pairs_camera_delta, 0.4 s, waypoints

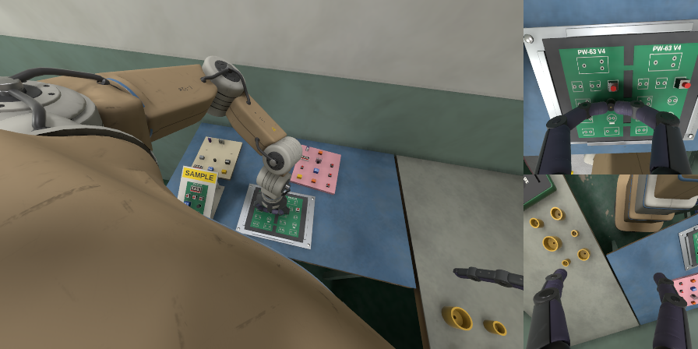R 414 215 306, 0 52 86, -77 -55 33, 126, tips 0 -74 146, 0 74 147. L 31 133 662, 0 52 86, 97 19 -12, 6, tips 0 12 129, 0 -11 130. Base. Head 40 59. Camera 652, 0 -52 -86

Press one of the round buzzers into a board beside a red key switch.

R: position x=+0 y=+0 z=+0 rotation rx=-0.1 ry=+0.0 rz=+0.0 index index_x=+0 index_y=+0 index_z=+0 | L: position x=+0 y=+4 z=+7 rotation rx=-0.2 ry=-0.1 rz=-0.6 grip=-6 thumb thumb_x=+0 thumb_y=-16 thumb_z=-11 index index_x=+0 index_y=+24 index_z=-18 | base forward=+0 left=+0 turn_left=+0.0 | head pan=-0.1 tilt=-0.1
